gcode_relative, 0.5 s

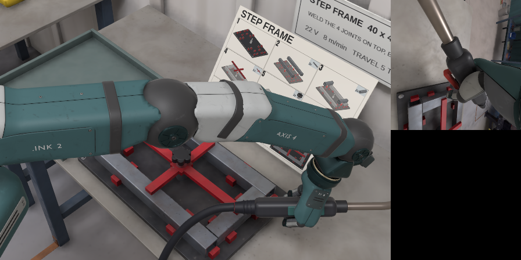R 384 -499 1004, 41 46 -79, -88 -4 -48, 1, tips 14 27 125, 19 46 119, 5 40 100. Base. Camera -246 -461 1886, 66 17 -73, 26 -97 1

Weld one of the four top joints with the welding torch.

G91 G1 X-0.4 Y0.5 Z-15.0 A0.0 B0.0 C0.0 S0.0
